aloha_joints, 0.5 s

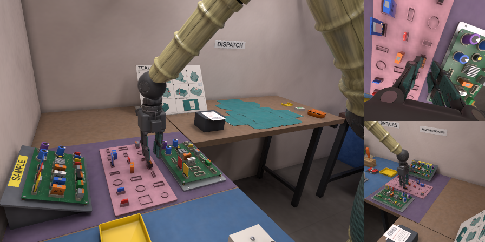R joints 141 -8 -16 106 25 -41 38, 725 -305 62, -1 0 -100, -91 -42 1, 26. Torso joints 540. Base. Camera 651 370 448, -3 -93 -37, -100 1 6
[2.461, -0.134, -0.282, 1.848, 0.434, -0.708, 0.657, 0.23, 0.540, 0.000, 0.000, 0.000]

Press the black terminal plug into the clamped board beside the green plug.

[2.444, -0.128, -0.279, 1.836, 0.438, -0.692, 0.656, 0.23, 0.541, 0.000, 0.000, 0.000]
